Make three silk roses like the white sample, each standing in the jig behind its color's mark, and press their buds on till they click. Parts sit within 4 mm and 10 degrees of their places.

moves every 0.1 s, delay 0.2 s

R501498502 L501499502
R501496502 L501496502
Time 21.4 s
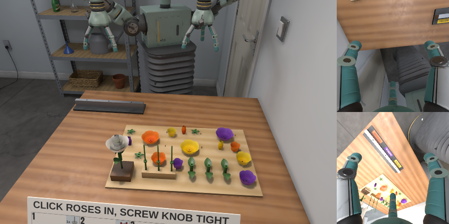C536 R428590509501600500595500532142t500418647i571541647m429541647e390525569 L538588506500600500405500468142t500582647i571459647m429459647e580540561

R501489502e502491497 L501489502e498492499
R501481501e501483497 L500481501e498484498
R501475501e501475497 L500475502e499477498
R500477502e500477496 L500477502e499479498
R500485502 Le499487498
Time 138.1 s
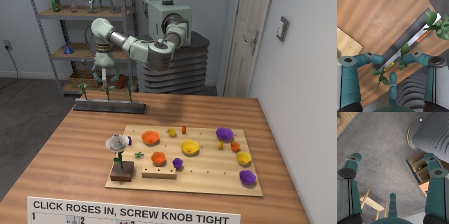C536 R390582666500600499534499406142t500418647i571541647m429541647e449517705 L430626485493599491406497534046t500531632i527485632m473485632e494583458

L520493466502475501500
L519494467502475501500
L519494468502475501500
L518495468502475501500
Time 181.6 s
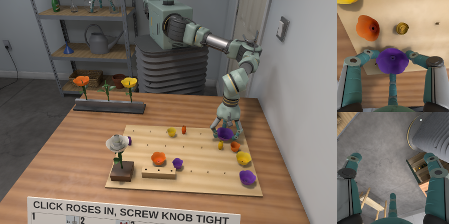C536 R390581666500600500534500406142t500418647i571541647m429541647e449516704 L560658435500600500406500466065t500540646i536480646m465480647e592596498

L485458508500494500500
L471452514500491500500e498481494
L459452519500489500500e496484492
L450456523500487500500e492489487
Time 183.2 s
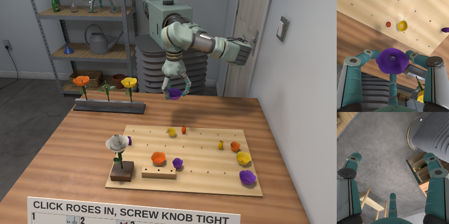C536 R390582666500600500534500406142t500418647i571541647m429541647e449517705 L504622460500600500441500420065t500540646i536480646m465480646e569586473

L436486530500478500500
L436486530500479501500
L436488530500479501500
L436488530500480501500
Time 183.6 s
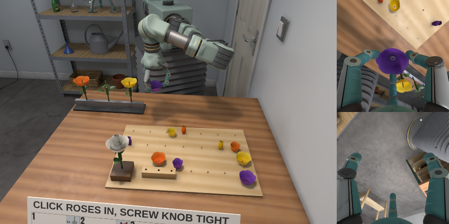C536 R390581666500600500534500406142t500418647i571541647m429541647e449517705 L483617469501600500461500408065t500540646i536480646m465480646e548583461

L436490530501480501500
L436491530501481501500e426481497
L435492530500482501500
L435493530500483500500
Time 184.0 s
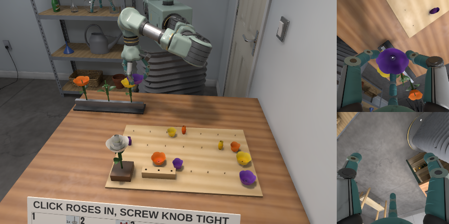C536 R390582666500600500534500406142t500418647i571541647m429541647e449517705 L462614478500600500483500401065t500540646i536480646m465480646e525576456

L435494530500484501500
L437497529500485501500
L439499528500487501500
L447503525500490501500
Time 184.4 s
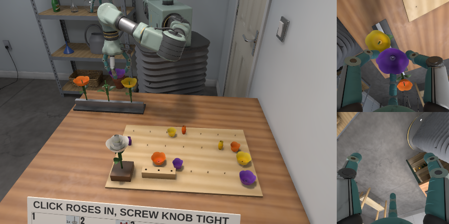C536 R390582666500600500534500406142t500418647i571541647m429541647e449517705 L441612487501600500502500400065t500540646i536480646m465480646e501571457

L459506520500493501500
L474507513500496501500
hold
hold
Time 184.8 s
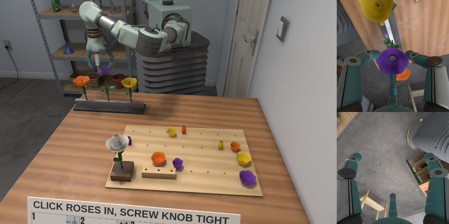C536 R390582666500600500534500406142t500418647i571541647m429541647e449517705 L424612495500600500514500401065t500540646i536480646m465480646e482571462

hold
hold
L501499500
hold
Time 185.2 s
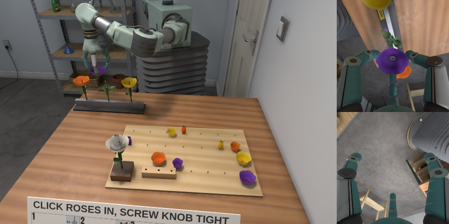C536 R390582666500600499534499406142t500418647i571541647m429541647e449517705 L419614497500600500517500401065t500540646i536480646m465480646e479572464

hold
hold
L502499500
hold
Lm502503500
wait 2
L510501497
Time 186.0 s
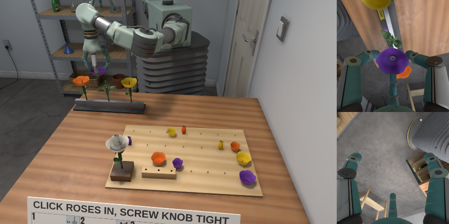C536 R390582666500600499534499406142t500418647i571541647m429541647e449517705 L419614497500600500517500401065t500540646i535480646m464481647e479572463

L518503494i498502500m504501500
L522508493
L520512494
L513514496
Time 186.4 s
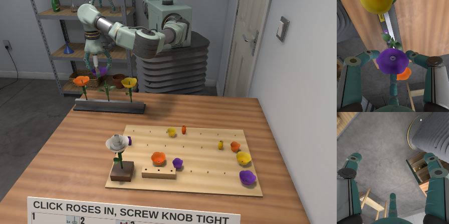C536 R390582666500600499534499406142t500418647i571541647m429541647e449517705 L422615496500600500517500401065t500540646i536480646m464481647e481572463

L507513498
L503512500
L501513500
L501517500
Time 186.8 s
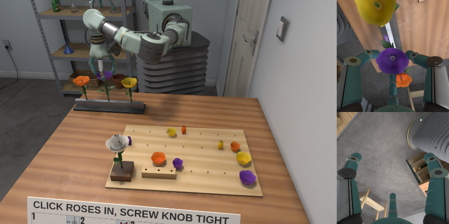C536 R390582666500600499534499406142t500418647i571541647m429541647e449517705 L426619494500600500517500401065t500540646i536480647m465481647e486575461

L500519499
L501515499
hold
hold
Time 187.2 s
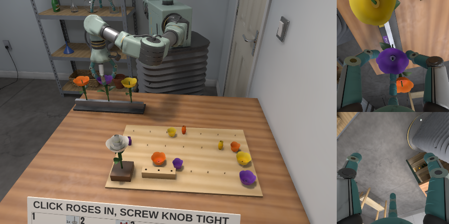C536 R390582666500600499534499406142t500418647i571541647m429541647e449517705 L426625494500600500517500401065t500540646i536480647m465481647e486578460

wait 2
Lt500499500i498501500m501500500
Lt500501500i499500500m501500500
Lt500502500i501499500m499499500
Lt500503500i503499500m497499500
Lt500504500i504498500m496498500
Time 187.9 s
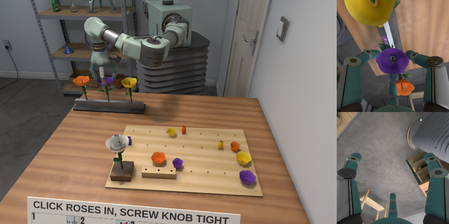C536 R390582666500600499534499406142t500418647i571541647m429541647e449517705 L426626494500600500517500401066t500541647i536480647m465480647e486580460

Lt500507500i507496500m492495500
Lt500506500i505497500m494496500
hold
hold
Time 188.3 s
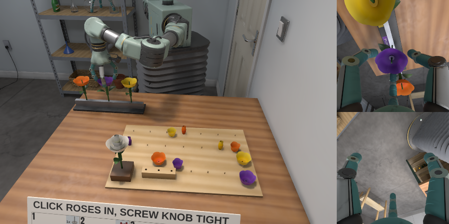C536 R390582666500600499534499406142t500418647i571541647m429541647e449517705 L426626494500600500517500401078t500547647i541477647m459477647e486580460

Li500499500
L501494500500499500500
L501485499
L506475492500498500500
